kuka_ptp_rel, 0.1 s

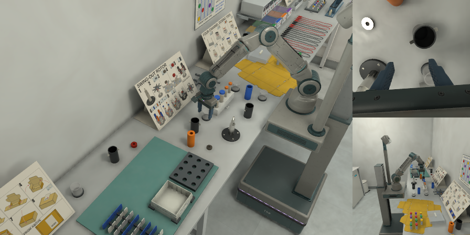R joints -24 41 32 91 -26 55 -16, 457 398 932, 1 0 -100, 98 -18 1, 64. Torso joints 511. Base. Camera -141 1497 2083, 42 -59 -69, -82 -58 -1

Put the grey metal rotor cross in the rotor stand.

PTP_REL {A1 2.12, A2 -0.19, A3 -1.38, A4 -0.13, A5 1.08, A6 -0.26, A7 1.31}
